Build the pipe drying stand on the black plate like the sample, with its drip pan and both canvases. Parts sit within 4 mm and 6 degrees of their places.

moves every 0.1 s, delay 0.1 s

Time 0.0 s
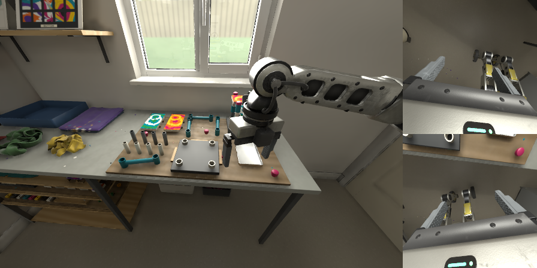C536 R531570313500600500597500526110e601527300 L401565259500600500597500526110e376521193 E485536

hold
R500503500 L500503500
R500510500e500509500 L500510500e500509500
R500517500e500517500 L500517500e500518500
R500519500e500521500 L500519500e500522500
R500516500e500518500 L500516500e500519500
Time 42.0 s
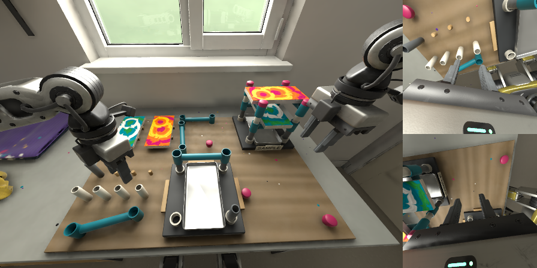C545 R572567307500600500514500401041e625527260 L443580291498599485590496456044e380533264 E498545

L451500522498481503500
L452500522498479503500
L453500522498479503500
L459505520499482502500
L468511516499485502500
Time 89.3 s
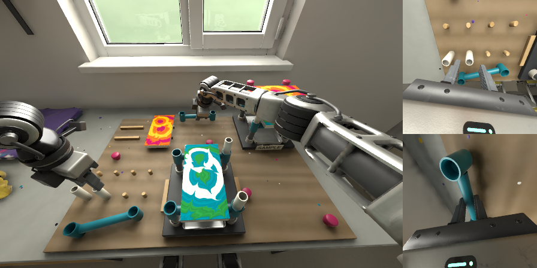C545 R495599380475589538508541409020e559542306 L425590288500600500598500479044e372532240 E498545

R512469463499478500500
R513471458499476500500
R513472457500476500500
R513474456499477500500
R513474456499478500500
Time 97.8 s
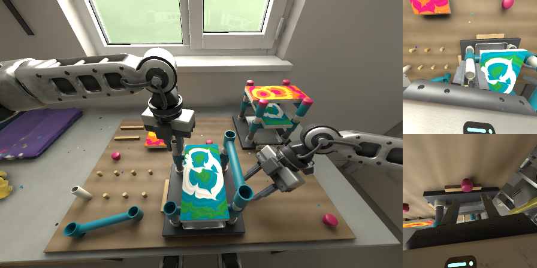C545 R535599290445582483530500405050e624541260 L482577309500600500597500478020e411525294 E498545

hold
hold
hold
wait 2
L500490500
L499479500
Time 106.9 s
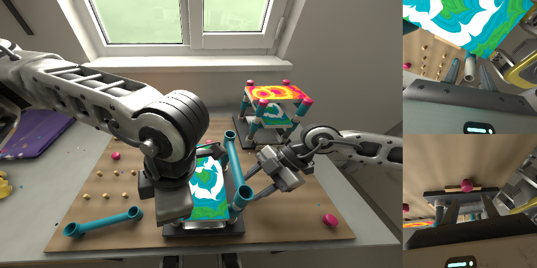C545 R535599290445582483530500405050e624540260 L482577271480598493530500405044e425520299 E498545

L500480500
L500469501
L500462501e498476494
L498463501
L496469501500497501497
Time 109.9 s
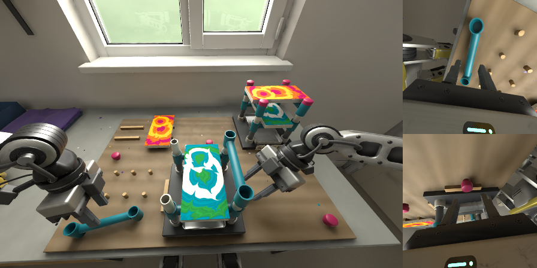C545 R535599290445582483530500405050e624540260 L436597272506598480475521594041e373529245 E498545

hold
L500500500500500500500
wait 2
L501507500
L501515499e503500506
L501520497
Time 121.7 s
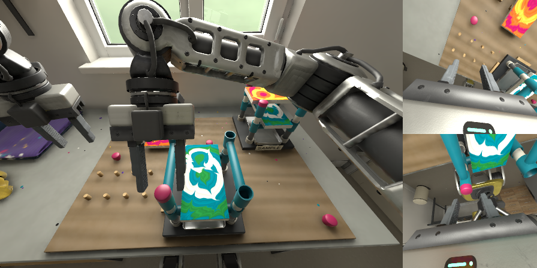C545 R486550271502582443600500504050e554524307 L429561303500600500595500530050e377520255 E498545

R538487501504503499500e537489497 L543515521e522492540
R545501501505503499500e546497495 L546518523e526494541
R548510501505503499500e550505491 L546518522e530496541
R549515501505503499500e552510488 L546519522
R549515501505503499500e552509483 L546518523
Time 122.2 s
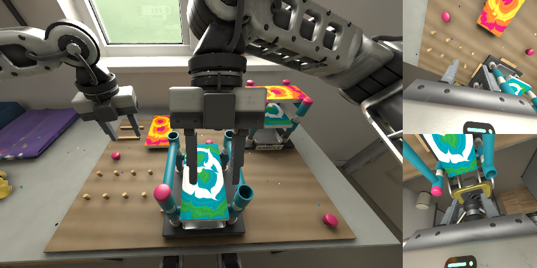C545 R511550271500587451600499498050e579524303 L453570315499600500595501530050e392517278 E498545

R549515500505503499500 L546519522500500499500
R549515501505503499500 L545519522
R549515501505503500500 L545518523
R549515501505503499500 L546518523
R548517501505503499500e546507455 L546518523
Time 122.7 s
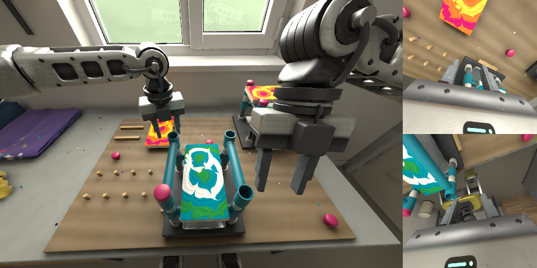C545 R538558272497592460600499491050e608530286 L479580328500600499595500530050e415521295 E498545

R548518501505504499500e543504448 L546518523
R548519500505504499500 L546518522
R547520500505503499500 L545519522
R546522500505503499500 L539522520
R545524499505503499500 L531524517
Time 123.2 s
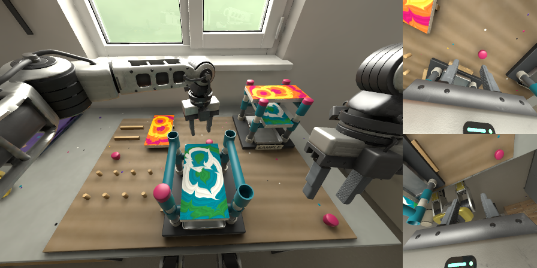C545 R564569272496595469599499484050e627531253 L503590340500600499595500530050e443528302 E498545

R545525499505503499500 L519524511
R543526499506503499500 L508521505
R538529500506503499500 L501513502
R531531500505503499500
R522534500
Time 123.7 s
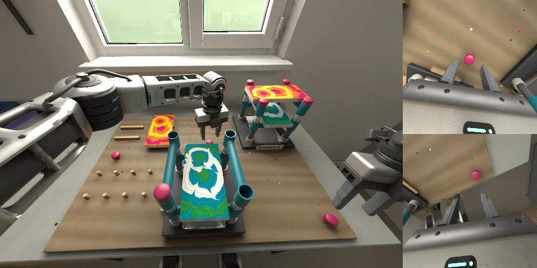C545 R586585272495598479598500478050e630525225 L509599343500600500595500530050e450534302 E498545

R514535500
R507530500501500500500
R502522500
R500511500
R500503500
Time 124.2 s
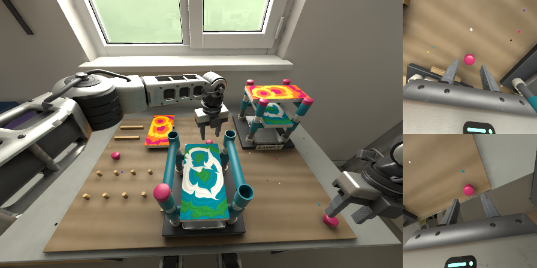C545 R590599271495598480598500478050e630524224 L509599343500600500595500530050e450533302 E498545

R500500500
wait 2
L500510500
L500520500
L500522499
L500519499
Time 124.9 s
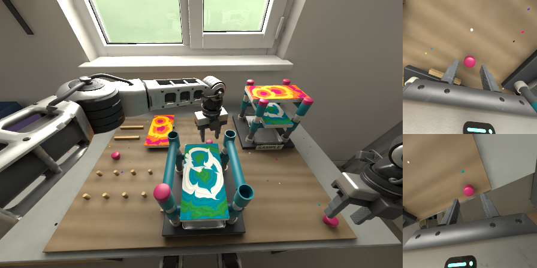C545 R590599271495598480598500478050e630524224 L508604343500600500595500530050e451537301 E498545

L500512500
hold
hold
L500499500500500501460
L500499500500500501460
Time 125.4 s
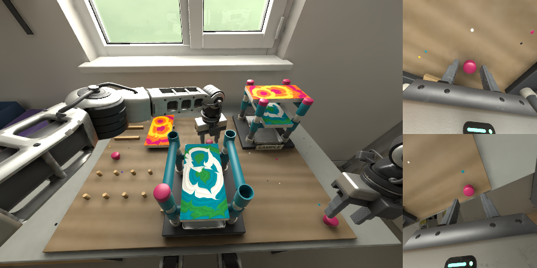C545 R590599271495598480598500478050e630524224 L508609343500600500595500530050e452539301 E498545

L500500500500500500460
hold
L500500500500500500460
L500500500500500500490
L500500500500500500490
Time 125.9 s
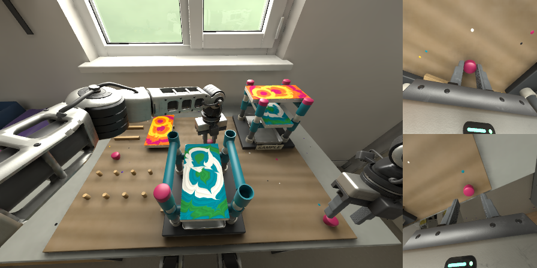C545 R590599271495598480598500478050e630524224 L508609343500600500595500530027e452539301 E498545

L500500500500500500490
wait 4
L500491500
L501481499
L502469498
L503459496
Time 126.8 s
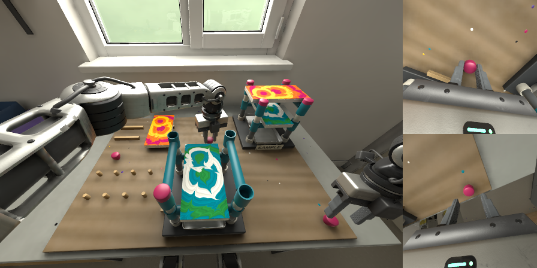C545 R590599271495598480598500478050e630524224 L509601342500600500595500530027e451534302 E498545

L505454494
L507453491
L508454487
L509455483
L508458478e499474497
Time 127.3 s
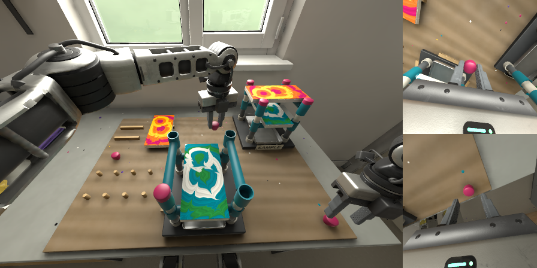C545 R590599271495598480598500478050e630524224 L513575336500600500595500530027e450521301 E498545

L508461473e497475496
L508463468e496476495
L507466466e497480495
L507468467e498483495
L506473469e499484495
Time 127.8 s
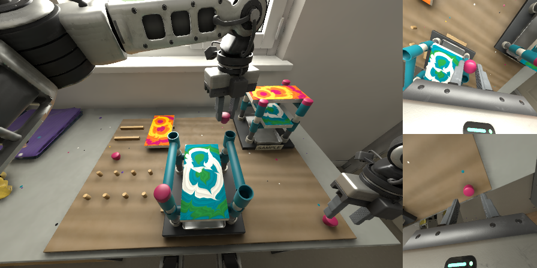C545 R590599271495598480598500478050e630524225 L517555319500600500595500530027e449509299 E498545

Re500505499 L505484475
L504496481
L503508489
L501514496500500499500
L500511499
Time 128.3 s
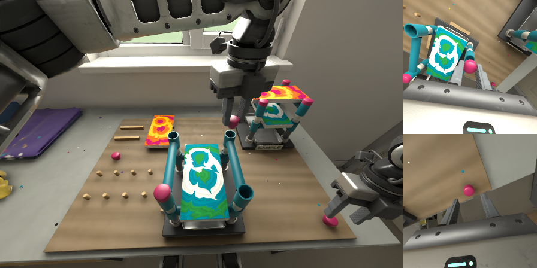C545 R590599271495598480598500478050e630525224 L519554310500600500595500530027e448507298 E498545

hold
hold
hold
hold
R500510500 L500504500
R500519500 L501508500
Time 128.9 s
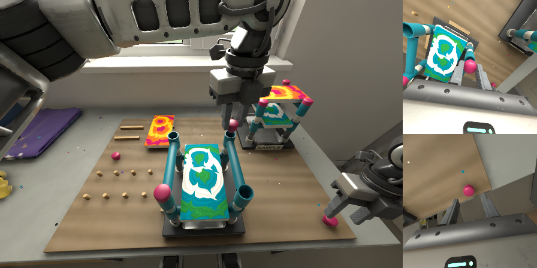C545 R590601271495598480598500478050e630526225 L519556310500600500595500530027e448508298 E498545

R500522500 L501510500
R500519500500500500460 L500509500
R500511500500500500460 L500510500
R500503500500500500461 L500510500
R499501500 L500506500
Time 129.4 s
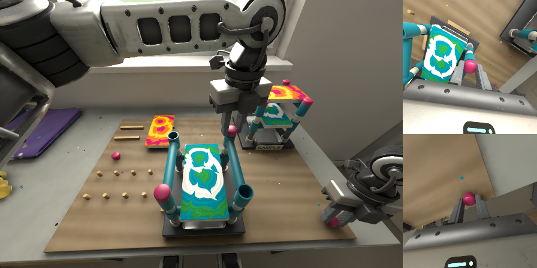C545 R590608271495598480598500478027e630527228 L519561310500600500595500530027e448511299 E498545

L500502500
hold
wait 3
L500502500500500501523
hold
hold
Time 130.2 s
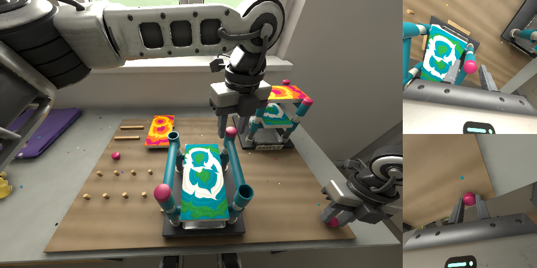C545 R590608271495598479598500478027e630527228 L519562310499600500595501530050e448511299 E498545

hold
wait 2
R499492500 L500491501
R498480501 L499482501
R494467502 L492476501
R488458504500498500500 L483475502
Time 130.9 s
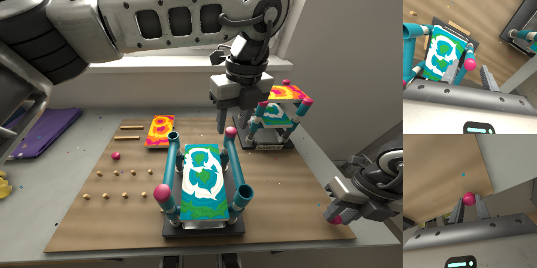C545 R589600272495598480598500478027e630526226 L518555311500600500595500530050e447508298 E498545

R480459506500489500500 L469486505500502500500
R473464508499479500500 L458499506499504500500
R467468511499474500500 L452506507499504500500
R462471513500472500500 L450508508500504500500
R458472512500471500500 L450509508500503500500e455507490
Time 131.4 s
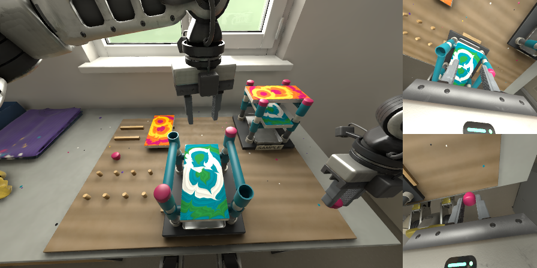C545 R573580277503598480599500515027e629531245 L495553314500600500597500524050e426509296 E498545

R457473510500471500500 L450510508500503500500e457507487
R457473507500472500500e472497568 L451512508500503500500
R457472504500472500500e465484562 L451514507500504501500e478507490
R457472500500472500500e461471554 L452517507500504501500e463513481
R458473496499472500500e459460544 L452519507500503499500
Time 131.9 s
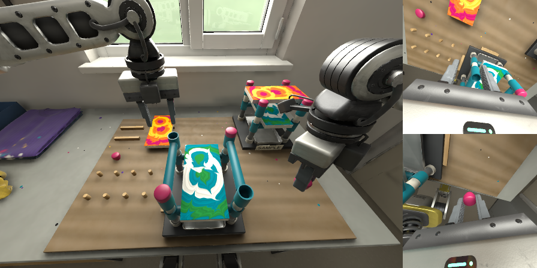C545 R550565280514598485576499565027e612526281 L468561318500600500598500518050e403515287 E498545

R458473492499473500500e456454534 L453522507500503500500
R458473490500473501500e454453525 L456524507500504500500
R459474489500473501500e452460520 L457525507500504500500
R462477489500474500500e452472517 L457527507500503500500
R470488491499480500500e462486513 L457528507500503500500
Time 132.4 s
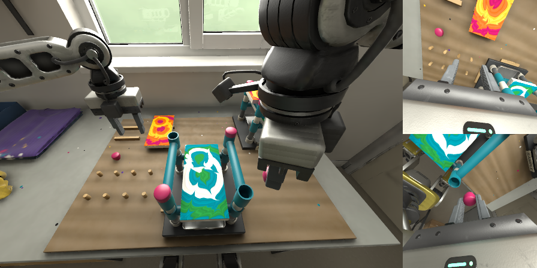C545 R527550274520598494534499594027e586504295 L443574322501600500599499511050e388524275 E498545

R480500495499487501500e475497509 L458528507500503501500
R489511497500494501500e487503507 L458527506500503501500
R495516499 L459528506501503500500
R499511499500500500500 L464530505501503500500
R500504500 L473530505500502500500
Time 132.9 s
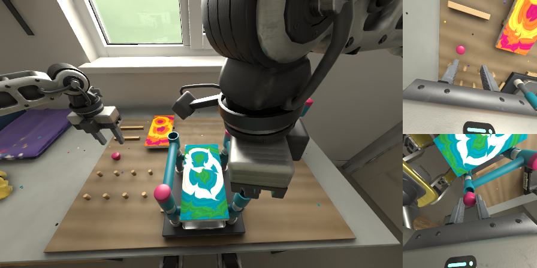C545 R521555273520598495522500598027e578505299 L420591325500600500600500505050e380530265 E498545

L485526503
L494521501
L498511500
L500503500
hold
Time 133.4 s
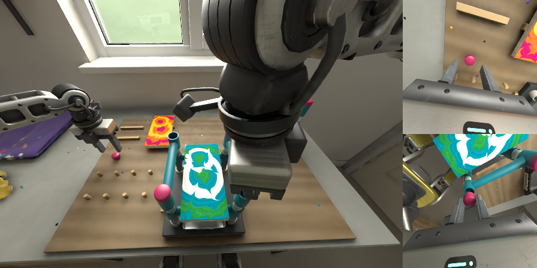C545 R521555273520598495522500598027e578505299 L416600325500600500600500505050e380533264 E498545

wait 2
R500504500 L500509500500501501500
R500507500 L501519499
R500509500 L501522499
R500509500 L500519500500500500460
R500510500 L500512500500500500460
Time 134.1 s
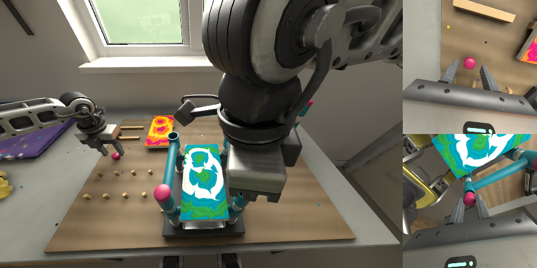C545 R521558273520598495522500598027e578507300 L416607325499600500600501504050e381536265 E498545

R500510500 L500504500500500500460
R500506500 L500500500501500500490
R500502500 L500500500500500500490
L500500500500500500490
hold
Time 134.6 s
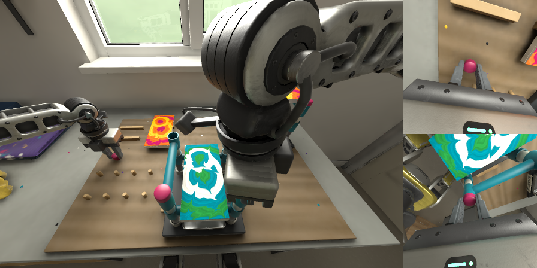C545 R521561273521598495522500598027e577509300 L416609325499600500600501504027e381537265 E498545

hold
hold
R500501500500500500523
hold
hold
hold
